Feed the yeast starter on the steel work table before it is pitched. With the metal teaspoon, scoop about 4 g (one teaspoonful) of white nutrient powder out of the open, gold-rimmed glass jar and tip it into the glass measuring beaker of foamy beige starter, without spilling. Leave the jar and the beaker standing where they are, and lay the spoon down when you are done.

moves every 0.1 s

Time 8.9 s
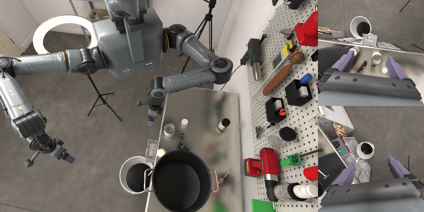C561 R384717300503600491410507543094e342633367 L489742362487599493524510596094e567654378

B505498497
hold
hold
hold
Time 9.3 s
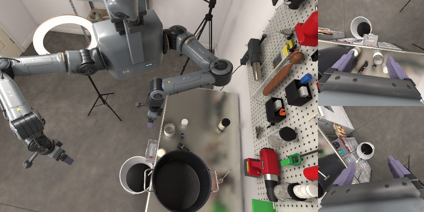C561 R383717300503600491410507543094e341633366 L489742361487599493525510596094e567654376

hold
R501506500500498499500e500498501 L504501498499498501500
R503514501499495497500e499499503 L509503497499495502500
R505525503498491495500 L516505494498492503500
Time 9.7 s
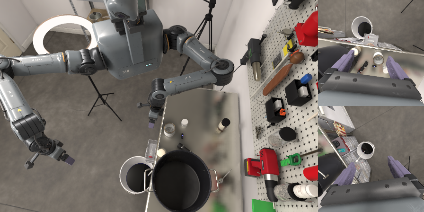C561 R383720300505599490409509540094e341633367 L491743360486599491521512597094e570655378

R506534504498488493500 L521507491497489505500
R509541505498485492500 L525508490496486506500
R510543505497484492500 L527509489495485506500
R513542506497484492500 L528509488495485505500
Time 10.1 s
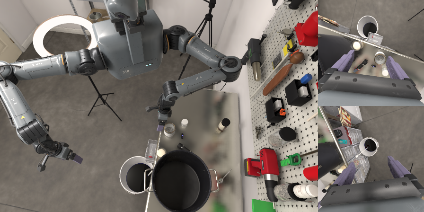C561 R387737302519598490404520520094e336645368 L501746356481597482501518598094e582660387

R518540507496485492500 L529509488496486505500
R524539508495485492500 L529509487496486506500
R529537510495484492500 L529510487495485506500
R531536511495484492500 L529511487495485506500
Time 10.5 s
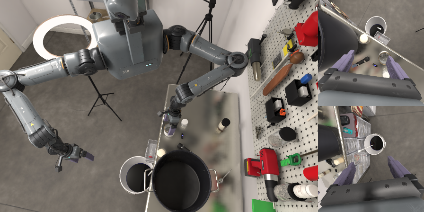C561 R397754305533594490406533495094e333660368 L514750350478593471477524594094e594666400

R532536511494485492500 L529511487496485506500
R534534512494485493500 L530511486496485506500
R536531513494485493500e506551504 L530511485495485506500
R540526514493485493500 L530512485495486506500
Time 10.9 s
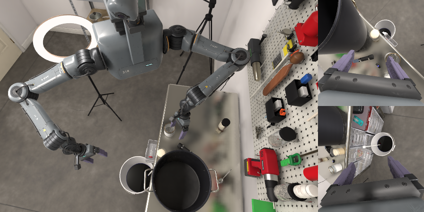C561 R410768310544589491413540473094e334684370 L525755345477590462457526587094e601672412

R542523515492485494500 L530512484495486506500
R543523517492485494500 L530513484495485506500
R544522518492485494500 L531513484495485506500e506507519
R543520519492485494500 L531514483495485506500
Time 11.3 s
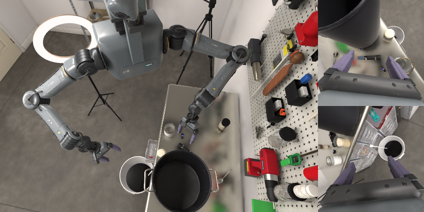C561 R428778317554584493426544449094e339700371 L538760338479585451437527573094e605676422

R543518519492485494500 L532514482495485506500
R542514521492485494500 L531516483496486506500
R543511523491485495500 L532516482495486506500
R543509524490485495500 L532516481495485506500
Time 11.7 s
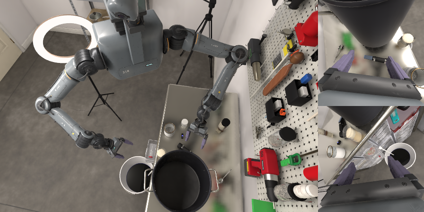C561 R450786328563577497447541426094e347713371 L554768329484578440418524552094e605681427

R542508525491485495500 L533517481495485506500
R541508525491486495500 L533518480495485506500
R541508525491486495500 L533519481496485506500
R539506526490486495500 L533518480496485506500
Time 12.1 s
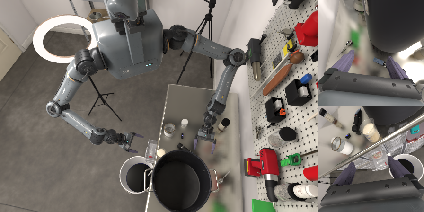C561 R468790339569572501468532411094e355723372 L569776321492573432407518531094e604686427

R535504527490486496500 L533518479495485505500
R532502528490486496500e517516505 L533520480495486505500
R530501528489486496500e516515506 L533520479495486506500
R530501529489486496500e516514504 L534520479495485506500
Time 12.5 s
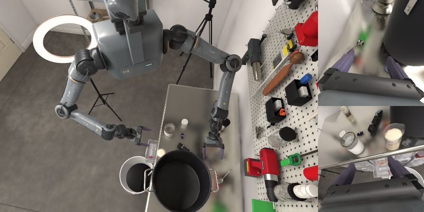C561 R483791351573568505490518402094e363731374 L584784311501568427401511509094e601693423

R530501529490486496500e517513503 L533520479496485506500
R529501526490487497500e518512502 L532520480496486506500
R526501522491488497500e518511501 L529518481496487505500
R519501515494492498500 L521514486497490503500
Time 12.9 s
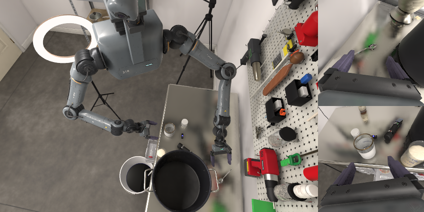C561 R496791362575565510510503401094e371736375 L598793303511564424401502487094e594702416

R513500509497495499500 L513508491498494502500
R507500503 L506504496499497501500
hold
R499500500500500500500
